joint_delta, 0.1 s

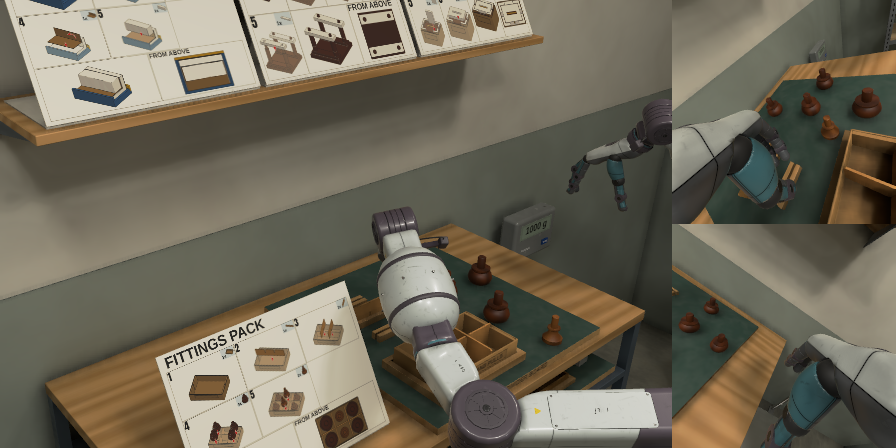R joints 133 55 -63 110 -105 98 -129, 726 -245 266, 0 0 -100, 100 0 0, 119, tips 21 -14 152, 30 130 154, 6 130 155. L joints 115 52 -56 83 91 -83 -10, 841 327 119, -11 -2 -99, -77 64 7, 32, tips 21 -31 153, 30 -84 154, 5 -84 154. Torso joints 283. Base. Camera -192 1451 1026, 68 -60 -43, -65 -76 3

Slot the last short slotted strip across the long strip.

L504502491506437528585500t500500500i500499500m500500499 B500500500
